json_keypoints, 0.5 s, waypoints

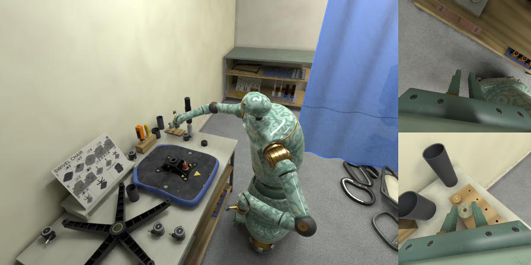R 690 -622 714, 35 -62 -71, -88 -48 -1, 32. L 364 301 601, 22 -2 -98, -25 -97 -4, 18. Base. Camera 605 1009 1745, -7 -82 -57, -99 12 -5
{"right": {"points": [648.6, -548.4, 798.4, 713.0, -609.8, 713.8, 667.1, -635.0, 713.3]}, "left": {"points": [337.0, 303.5, 717.6, 358.7, 282.6, 599.8, 368.4, 319.4, 601.3]}, "base": [0.0, 0.0, 0.000]}

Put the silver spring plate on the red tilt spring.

{"right": {"points": [603.3, -441.5, 837.3, 689.7, -464.4, 753.3, 663.3, -507.3, 753.0]}, "left": {"points": [337.0, 303.7, 717.4, 358.6, 282.7, 599.7, 368.4, 319.6, 601.1]}}
